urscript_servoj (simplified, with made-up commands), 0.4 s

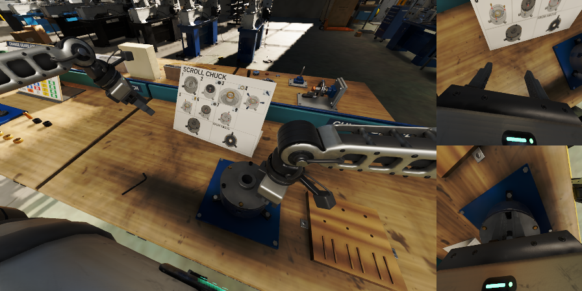R joints 87 25 -98 121 -98 83 -156, 317 -46 111, 0 0 -100, -95 31 0, 12. L joints 101 84 -99 96 -75 64 -29, 468 415 208, 40 -30 -86, -61 -80 0, 70. Torso joints 482. Base. Head 19 47. Camera 116 26 494, 65 22 -73, 32 -95 0
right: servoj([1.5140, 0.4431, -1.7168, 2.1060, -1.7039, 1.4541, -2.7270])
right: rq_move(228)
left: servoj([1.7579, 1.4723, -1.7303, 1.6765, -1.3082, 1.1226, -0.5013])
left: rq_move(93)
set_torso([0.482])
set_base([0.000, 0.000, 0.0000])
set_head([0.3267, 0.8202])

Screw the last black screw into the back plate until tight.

right: servoj([1.4683, 0.4469, -1.7043, 2.0964, -1.7355, 1.4649, -2.2272])
right: rq_move(255)
left: servoj([1.7574, 1.4697, -1.7305, 1.6731, -1.3071, 1.1231, -0.5023])
set_base([0.000, 0.000, 0.0001])
set_head([0.3264, 0.8180])
